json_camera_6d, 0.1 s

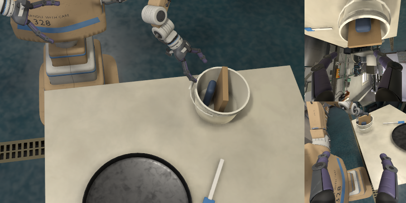R -365 -293 1350, 81 18 56, -10 98 -17, 126, tips 0 -74 146, 0 74 147. L 194 -130 1505, 65 64 41, 44 -76 49, 94, tips 0 56 146, 0 -55 146. Camera 1529, 4 -47 -88
{"right": {"position": [-0.365, -0.293, 1.350], "rotation": [0.582, -0.083, -0.809, -0.102, 0.979, -0.174], "gripper": 0.126, "thumb": [0.000, -0.074, 0.146], "index": [0.000, 0.074, 0.147]}, "left": {"position": [0.194, -0.130, 1.505], "rotation": [-0.626, 0.133, 0.769, 0.437, -0.756, 0.487], "gripper": 0.094, "thumb": [0.000, 0.056, 0.146], "index": [0.000, -0.055, 0.146]}}

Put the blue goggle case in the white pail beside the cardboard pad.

{"done": true}
